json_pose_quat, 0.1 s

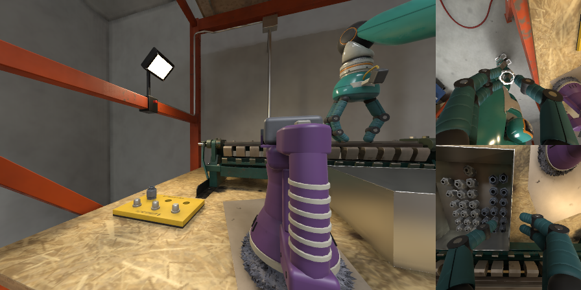R 564 -330 1121, 0 0 -100, 20 98 0, 38, tips 0 -28 145, 12 27 146, -12 27 147. L 273 285 1154, -3 -10 -99, 80 -60 3, 19, tips 0 18 145, 12 -19 147, -12 -16 147. Base. Camera 198 1 1105, 100 1 -1, 1 -100 0
{"right": {"position": [0.564, -0.330, 1.121], "rotation": [0.001, -0.099, -0.995, -0.001], "gripper": 0.038, "thumb": [0.000, -0.028, 0.145], "index": [0.012, 0.027, 0.146], "middle": [-0.012, 0.027, 0.147]}, "left": {"position": [0.273, 0.285, 1.154], "rotation": [0.037, 0.894, 0.445, -0.036], "gripper": 0.019, "thumb": [0.000, 0.018, 0.145], "index": [0.012, -0.019, 0.147], "middle": [-0.012, -0.016, 0.147]}, "base": [0.000, 0.000, 0.000]}

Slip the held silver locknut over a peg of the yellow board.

{"right": {"thumb": [0.000, -0.029, 0.145]}, "left": {"position": [0.274, 0.285, 1.154], "gripper": 0.004, "thumb": [0.000, 0.012, 0.143], "index": [0.012, -0.013, 0.146], "middle": [-0.012, -0.014, 0.146]}, "base": [-0.003, -0.024, -0.009]}
